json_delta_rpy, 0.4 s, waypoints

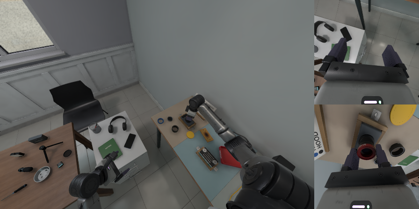R 380 -532 91, 0 1 -100, -39 92 0, 46. L 426 17 163, 13 -68 -72, -98 0 -18, 94. Base. Camera 217 -51 769, 48 -42 -77, -66 -75 0

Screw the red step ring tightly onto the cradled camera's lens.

{"right": {"position": {"x": -0.6, "y": -0.6, "z": -0.1}, "rotation": {"roll": 0.0, "pitch": 0.0, "yaw": -6.4}, "grip": 0.64}, "left": {"position": {"x": -0.2, "y": -0.1, "z": 0.2}}, "base": {"forward": 0.1, "left": 0.1, "turn_left": 0.0}}
